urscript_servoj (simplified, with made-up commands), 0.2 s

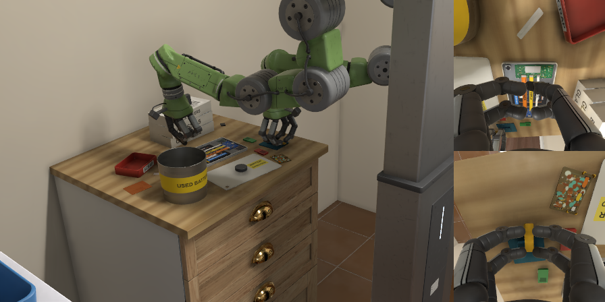R joints -28 -44 86 54 40 -119 -15, 371 -43 911, 0 0 -100, 11 99 0, 9, tips 18 -13 130, 18 12 130, -18 12 130, -18 -13 130. L joints 6 -8 73 40 58 -135 -142, 521 214 971, -2 -13 -99, 99 -14 0, 0, tips 0 0 147, 18 -11 108, -18 -11 108, -18 11 108. Torso joints 801. Base. Camera -632 1231 1628, 63 -65 -41, -74 -67 -6
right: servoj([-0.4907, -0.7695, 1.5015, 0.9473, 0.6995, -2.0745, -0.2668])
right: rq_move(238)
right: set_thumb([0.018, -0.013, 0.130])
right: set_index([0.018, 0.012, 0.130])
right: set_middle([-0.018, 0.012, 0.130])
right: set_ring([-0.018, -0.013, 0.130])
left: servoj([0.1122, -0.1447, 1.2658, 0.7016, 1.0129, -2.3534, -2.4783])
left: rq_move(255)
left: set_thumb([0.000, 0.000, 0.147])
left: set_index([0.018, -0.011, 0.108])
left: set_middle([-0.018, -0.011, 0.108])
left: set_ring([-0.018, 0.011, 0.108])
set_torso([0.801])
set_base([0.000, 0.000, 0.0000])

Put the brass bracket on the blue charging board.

right: servoj([-0.5111, -0.5534, 1.4406, 0.7931, 0.6954, -2.0663, -0.2509])
right: rq_move(255)
right: set_thumb([0.018, -0.011, 0.129])
right: set_index([0.018, 0.007, 0.128])
right: set_middle([-0.018, 0.007, 0.128])
right: set_ring([-0.018, -0.007, 0.128])
left: servoj([0.1128, -0.1503, 1.2703, 0.7042, 1.0153, -2.3555, -2.4771])
left: set_index([0.018, -0.012, 0.109])
left: set_middle([-0.018, -0.011, 0.109])
set_base([0.000, 0.000, 0.0001])
